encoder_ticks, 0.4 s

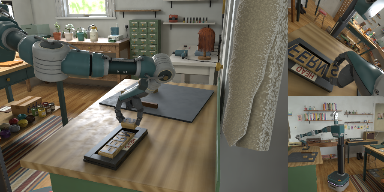R joints 60 61 -62 55 103 -114 -138, 444 -458 61, -3 3 -100, -67 74 4, 45, tips 15 16 124, 24 76 126, 6 76 125, -10 43 56, -22 42 51. Torso joints 735. Base. Camera 189 -1167 429, 38 86 -35, 91 -41 -1
2731,2747,1347,2674,3219,752,481,45,15,16,124,24,76,126,6,76,125,-10,43,56,-22,42,51,735,0,0,2048

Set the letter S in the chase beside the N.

2754,2724,1317,2644,3197,733,506,30,17,34,121,23,66,124,6,67,123,-10,43,56,-21,41,52,736,0,0,2048
